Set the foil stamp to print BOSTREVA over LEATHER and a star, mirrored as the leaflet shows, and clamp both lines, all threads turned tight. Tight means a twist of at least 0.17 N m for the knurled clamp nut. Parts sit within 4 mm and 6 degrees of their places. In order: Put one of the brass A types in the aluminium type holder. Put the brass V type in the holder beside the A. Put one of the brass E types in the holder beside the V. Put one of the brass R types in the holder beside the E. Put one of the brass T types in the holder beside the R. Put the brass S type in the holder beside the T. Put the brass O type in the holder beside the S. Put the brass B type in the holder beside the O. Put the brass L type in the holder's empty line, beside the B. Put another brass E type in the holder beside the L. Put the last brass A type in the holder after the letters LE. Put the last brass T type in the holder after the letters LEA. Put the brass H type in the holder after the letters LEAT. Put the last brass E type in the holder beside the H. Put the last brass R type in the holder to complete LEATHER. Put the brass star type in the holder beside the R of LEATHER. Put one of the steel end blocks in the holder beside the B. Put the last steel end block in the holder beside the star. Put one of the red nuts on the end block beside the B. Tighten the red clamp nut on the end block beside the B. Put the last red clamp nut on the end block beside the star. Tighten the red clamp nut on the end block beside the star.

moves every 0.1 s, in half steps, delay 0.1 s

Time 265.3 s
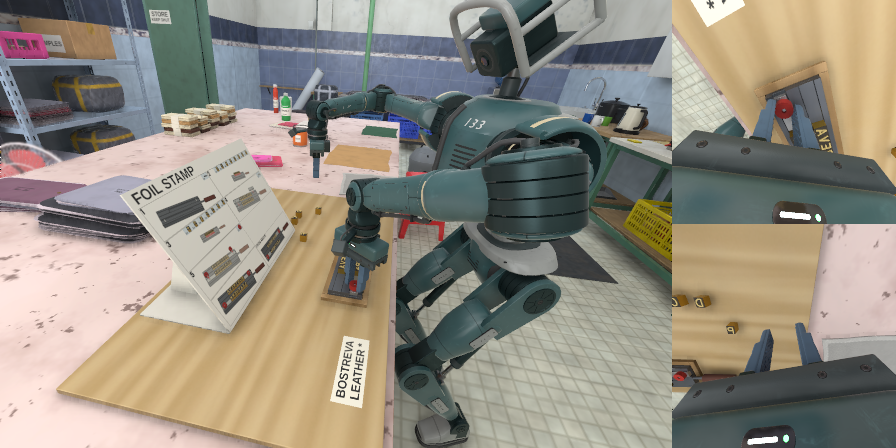C529 R489594508500600500492500600032e546531556 L518610380500600500447500585024e550525318

L499500502499618502500
L499500502499618502500e499498502
L499500502499618502500
L499500502499618502500
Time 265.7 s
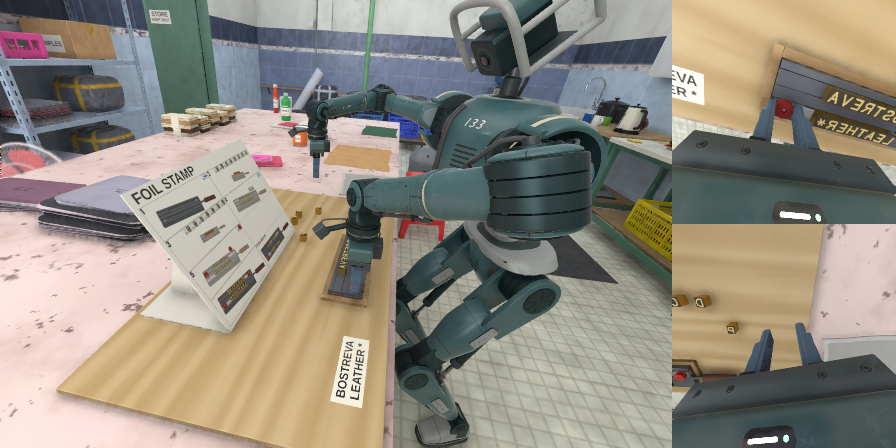C529 R489594508500600500492500600032e546531556 L518610380499600500532500595024e551525318

L499500502499618502500e498496503
L499500502499618502500
L499500502499618502500
L499500502499616502500
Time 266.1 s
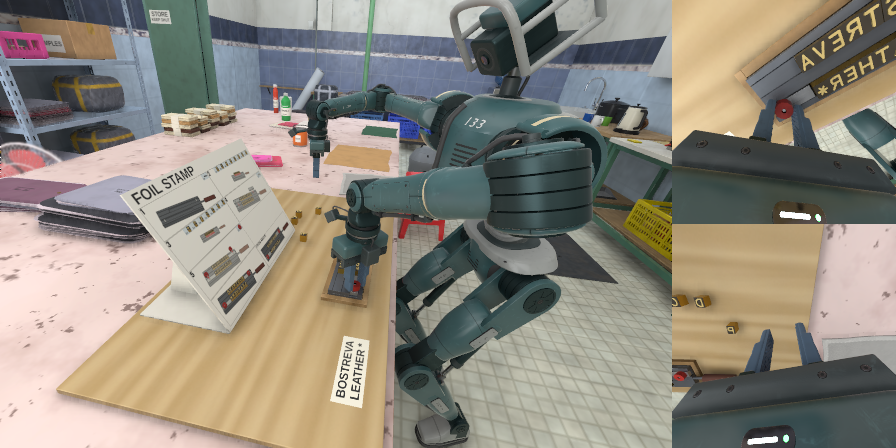C529 R489594508500600500492500600032e546531556 L518610379500600501594500535024e551525318

L499500502499614502500e498496503
L499500502499602502500
L499500502500584500500
L499500502500568500500
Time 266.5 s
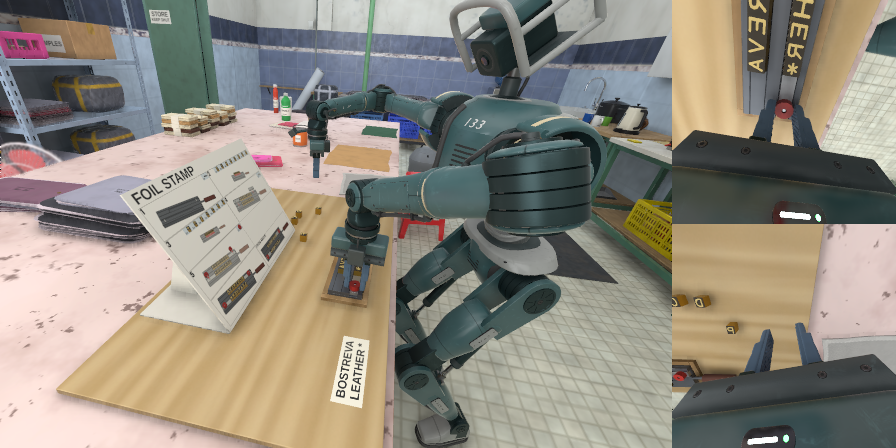C529 R489594508500600500492500600032e546531556 L518610379500600501592500461024e550525318

L499500502500558500500
L499500502500554500500
L499500502500554500500e500492500
L500500500499554502500
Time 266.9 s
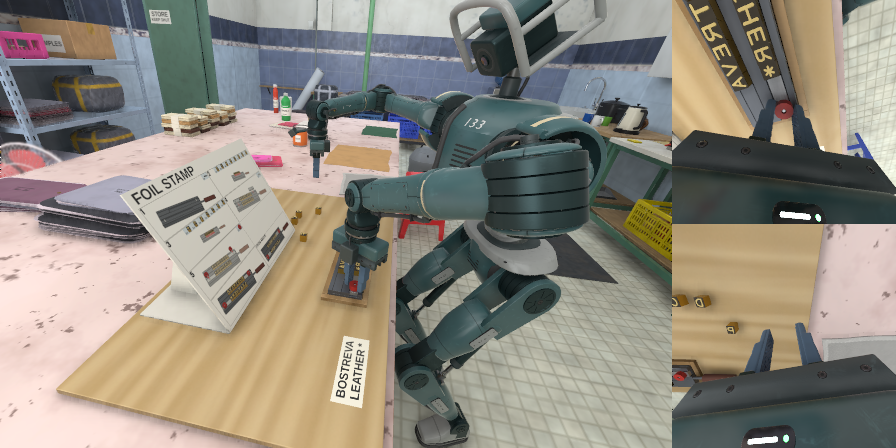C529 R489594508500600500492500600032e546531556 L518610380501600501565500424024e550525319

L500500500499552502500
L498500499500552500500
L497500501500552500500
L499500502500552500490
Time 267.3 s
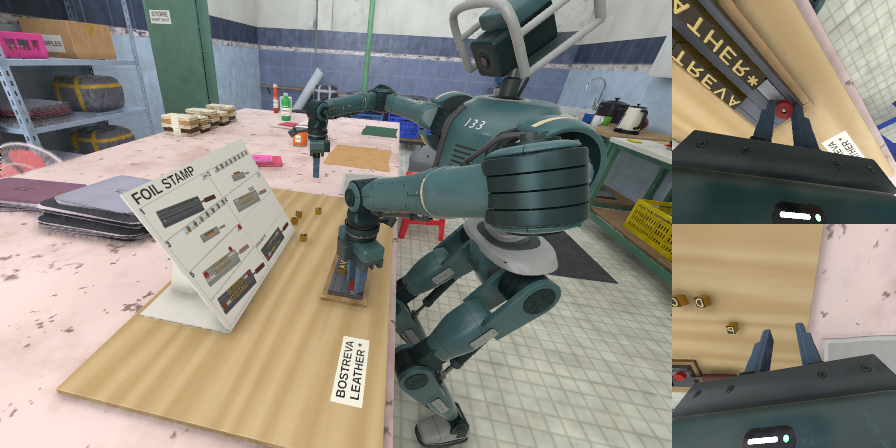C529 R489594508500600500492500600032e546531556 L518610380501600500531500405023e550525319

L499500502499554502500
L499500502499556502500e500492500
L499500502500556500500
L500500500500554500500
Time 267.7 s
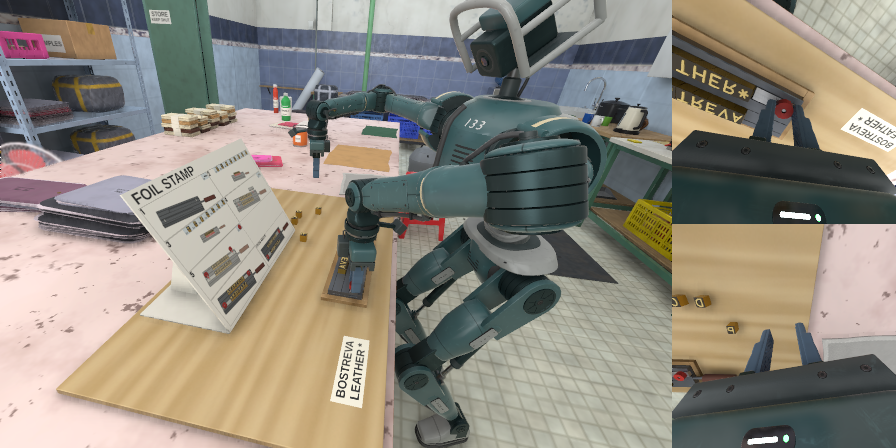C529 R489594508500600500492500600032e546531556 L518610380501600500497500400024e550524319

L500500500500550500500
L500500500500532500500
L500500500500512500500
hold
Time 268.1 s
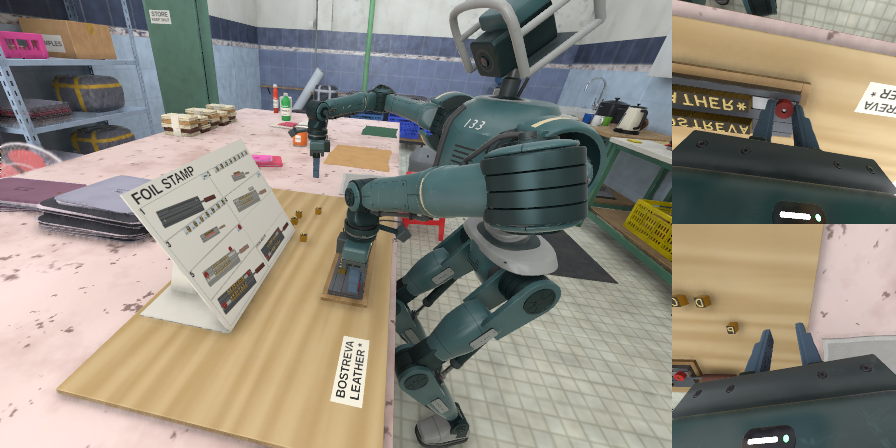C529 R489594508500600500492500600032e546531556 L518610380500600500473500404024e550524319

hold
L500500500500524500500
L500500500500546500500
L500500500500534500500
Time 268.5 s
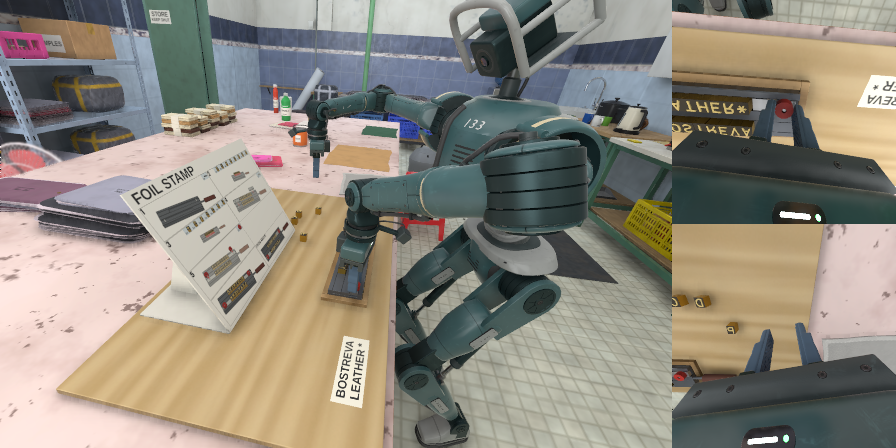C529 R489594508500600500492500600032e546531556 L518610380500600500454500411023e550525319

hold
hold
L500500500500524500500e499490502
L500500500500546500500
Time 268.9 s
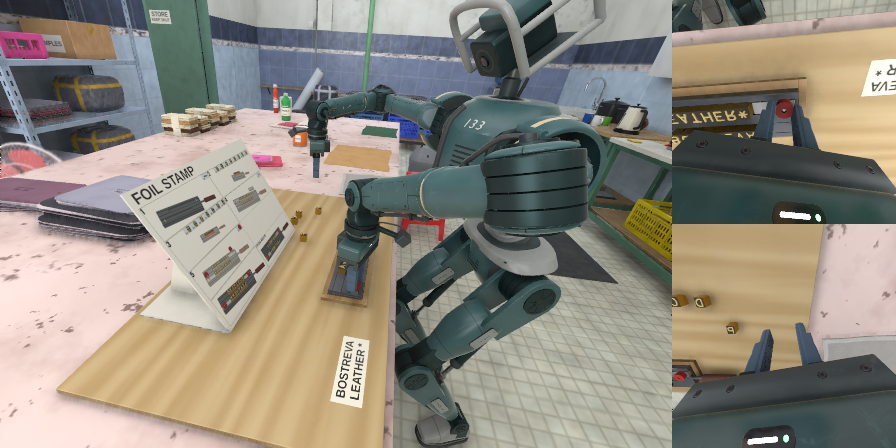C529 R489594508500600500492500600032e546531556 L518610380501600500444500417023e550524319

L500500500500536500500
hold
hold
L500500500500502500510
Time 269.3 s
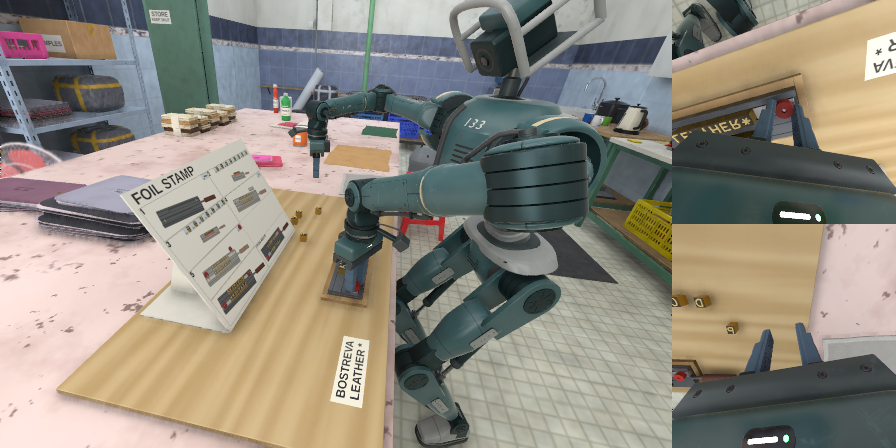C529 R489594508500600500492500600032e546531556 L518610380501600500436501424024e550524319

L500500500500502500508
hold
hold
L500498500
L500486500
